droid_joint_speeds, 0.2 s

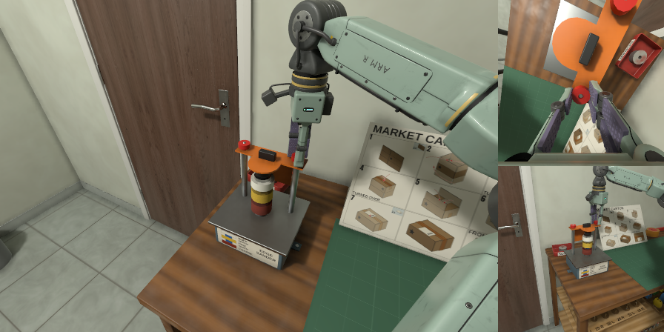R joints 42 119 -72 91 -60 105 -48, 688 95 262, 0 0 -100, 96 28 0, 27. Torso joints 618. Base. Head 22 35. Camera 237 33 544, 76 30 -58, 37 -93 0

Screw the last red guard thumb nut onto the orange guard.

[0.00, -0.02, 0.00, 0.02, -0.02, -0.01, 2.23, 0.80, 0.008, 0.000, 0.000, 0.00, 0.00, 0.00]
